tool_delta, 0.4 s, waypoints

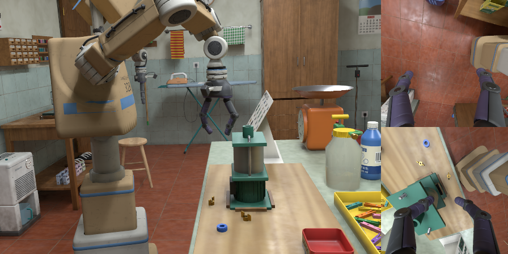R 71 226 1102, 0 100 0, -85 0 53, 41, tips 0 -29 146, 0 29 147. L -270 239 2062, 0 100 0, 15 0 -99, 126, tips 0 75 146, 0 -74 147. Base. Camera 470, -1 19 98, 100 5 0

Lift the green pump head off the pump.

R469464469500500455501t500500500i500500500 L500500500 B500500500
